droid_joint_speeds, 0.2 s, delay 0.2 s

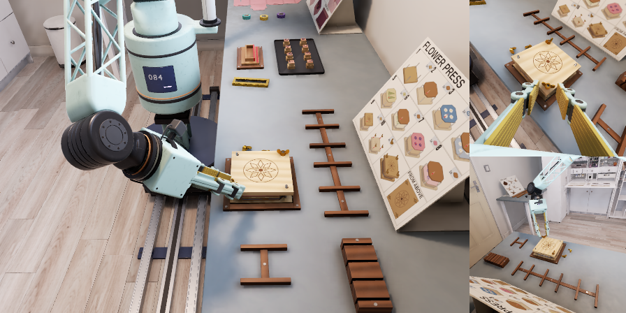R joints -7 61 67 39 80 -142, 876 310 71, -40 57 -72, 77 64 8, 42. Torso joints 22. Base. Camera 1473 363 674, -75 -4 -65, -2 100 -4

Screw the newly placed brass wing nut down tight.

[-0.18, -0.18, 0.15, -0.45, -0.34, -0.14, 0.76, 0.000, 0.000, 0.000, 0.00]
